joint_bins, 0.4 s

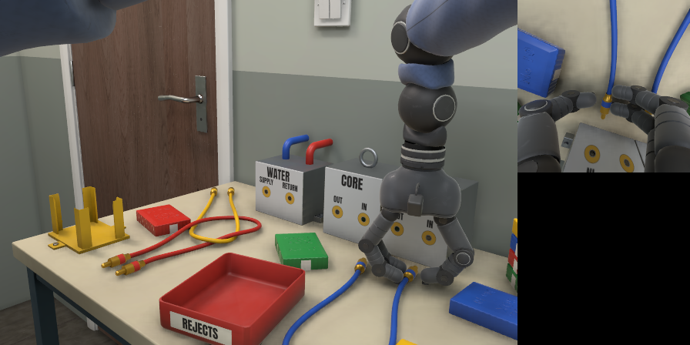R joints 113 54 -126 110 -69 6 45, 702 -393 7, 0 0 -100, -15 99 0, 22, tips 0 -23 158, 15 21 160, -15 21 160. Torso joints 610. Camera -4 -586 362, 80 54 -26, 56 -83 0

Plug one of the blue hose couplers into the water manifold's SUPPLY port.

134 123 132 132 123 134 134 37 128 128 128 128 128 128 128 128 128 128
